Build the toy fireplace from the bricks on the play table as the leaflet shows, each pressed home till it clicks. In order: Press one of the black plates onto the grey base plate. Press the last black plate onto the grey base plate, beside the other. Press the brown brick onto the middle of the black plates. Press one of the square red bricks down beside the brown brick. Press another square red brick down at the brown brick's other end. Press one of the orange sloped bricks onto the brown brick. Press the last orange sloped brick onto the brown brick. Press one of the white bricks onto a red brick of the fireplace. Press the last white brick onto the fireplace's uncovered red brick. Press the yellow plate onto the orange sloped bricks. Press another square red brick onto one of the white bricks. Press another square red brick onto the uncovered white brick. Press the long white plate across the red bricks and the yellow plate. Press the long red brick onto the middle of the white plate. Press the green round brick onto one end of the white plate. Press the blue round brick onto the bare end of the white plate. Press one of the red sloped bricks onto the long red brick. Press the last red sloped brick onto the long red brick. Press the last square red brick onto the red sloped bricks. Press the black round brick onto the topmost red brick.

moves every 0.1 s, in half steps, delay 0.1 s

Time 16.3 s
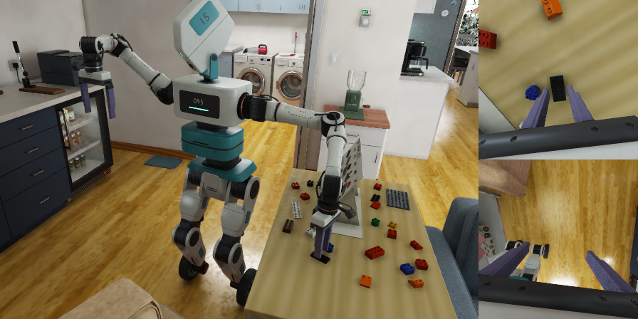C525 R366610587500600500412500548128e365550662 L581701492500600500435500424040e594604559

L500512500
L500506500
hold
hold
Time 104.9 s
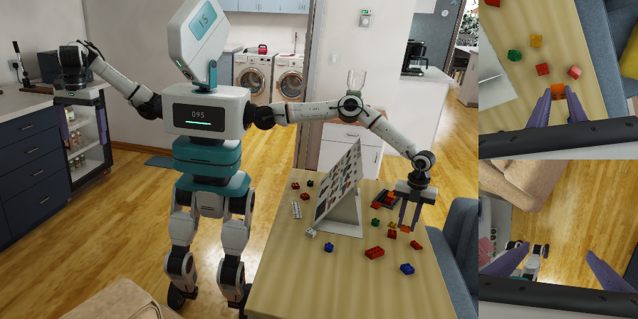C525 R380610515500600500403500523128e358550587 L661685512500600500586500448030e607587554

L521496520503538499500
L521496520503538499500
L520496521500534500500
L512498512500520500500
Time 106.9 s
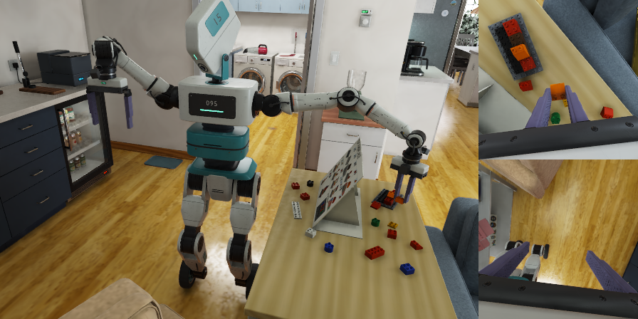C525 R390610554500600500402500522128e368550625 L677684559500600500564500423030e617589597

R501500498 L501502503 B501500542
L502500504 B500500553
L502500504 B499500552
R500500500 B499500542
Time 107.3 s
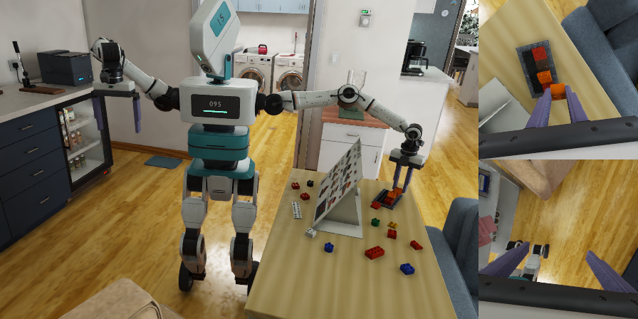C525 R402610541500600500400500509128e370550611 L685684585500600500573500432030e621589611

B500500524
L499498497
R497500501 L499500495
hold
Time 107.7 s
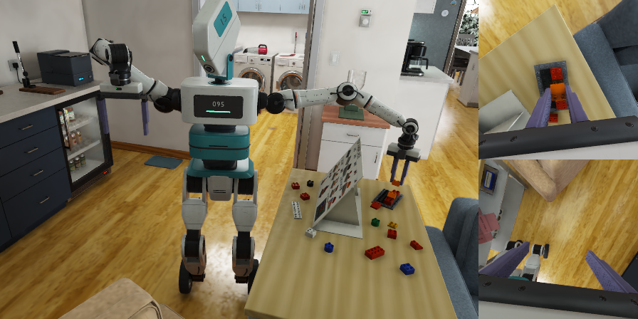C525 R408610536500600500400500503128e372550602 L688684597500600500577500436030e622589623

L500500500
hold
hold
hold
L499510502
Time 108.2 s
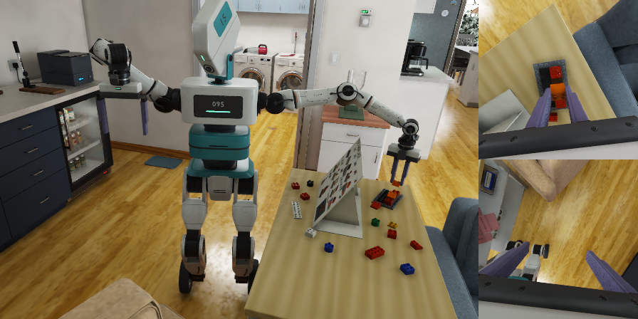C525 R407610536500600500400500503128e372550602 L688684596500600500577500436030e622590622

L499522502
L499526502
L501524503501500498500
L501524503
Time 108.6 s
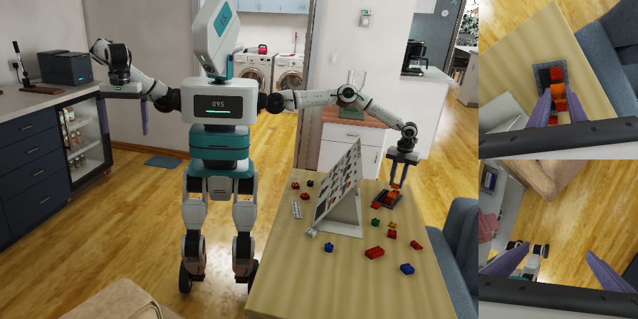C525 R407610536500600500400500503128e372550602 L688688597500600500577500436030e623592622

L499526502
L498526499
L498526499
L500520500
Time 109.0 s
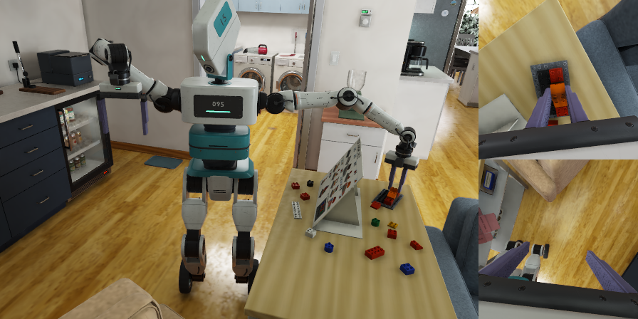C525 R407610536500600500400500503128e372550602 L687694597501600501577500436030e623594621

L501512498
hold
L500502500
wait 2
L500512500
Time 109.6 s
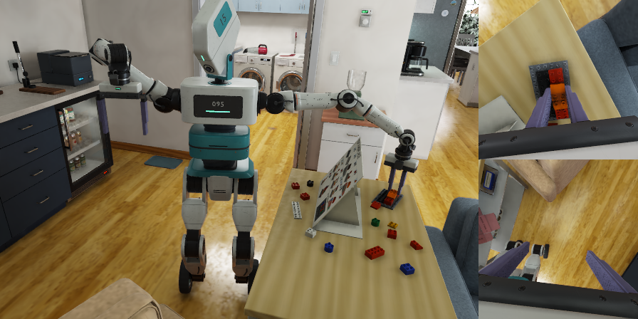C525 R407610536500600500400500503128e372550602 L688696597501600501577500436030e623597620

L500522500
L500528500
L500532500
hold
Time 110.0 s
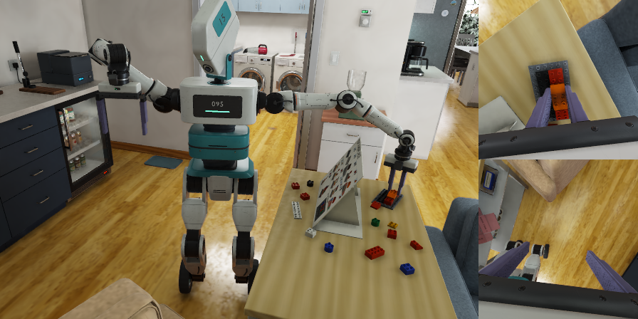C525 R407610537500600500400500503128e372550602 L688697597501600500577499436031e623598620

L500524500
L500512500
L500502500
L500498500
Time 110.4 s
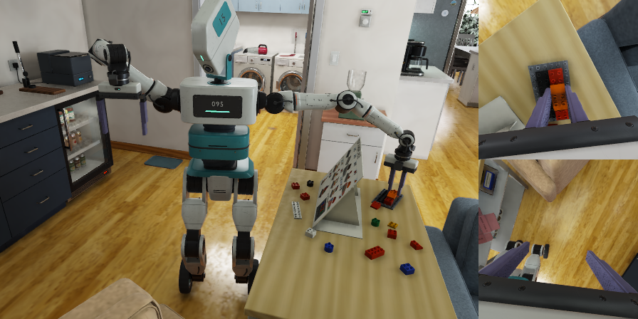C525 R407610537500600500400500503128e372550602 L688697597501600500577499436030e623598620

hold
hold
hold
hold
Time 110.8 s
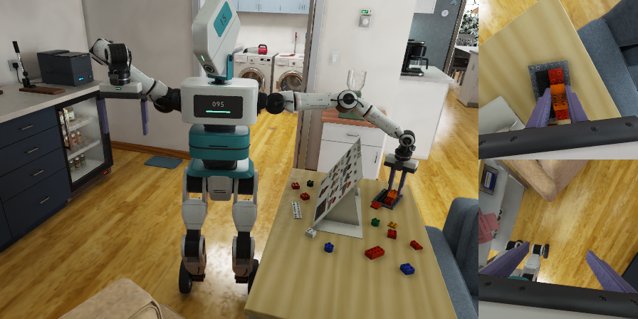C525 R407610536500600500400500503128e372550602 L688697597501600501577500436030e623597620

L500500500500500500516
hold
hold
hold
hold
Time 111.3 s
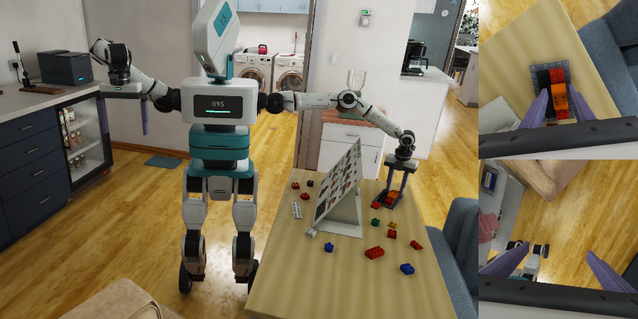C525 R407610536500600500400500503128e372550602 L688697597501600501577500436046e623597620

hold
L499470502
L498442503500496500500
L498434508500482504500
L494446513499470509500
